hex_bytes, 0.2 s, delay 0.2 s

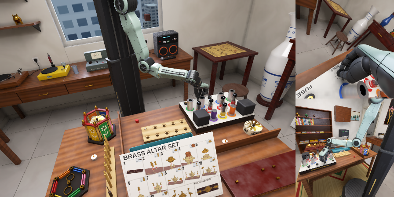R 322 719 1014, 1 100 1, 78 -1 63, 3, tips 19 45 148, 31 66 149, 8 67 149, -13 48 80. Base. Camera 818, -6 56 82, 99 10 0

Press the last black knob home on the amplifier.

7FD80086D800800800FFF81486F7E87EE7D57EE7F87D07EA8008017DF800800800
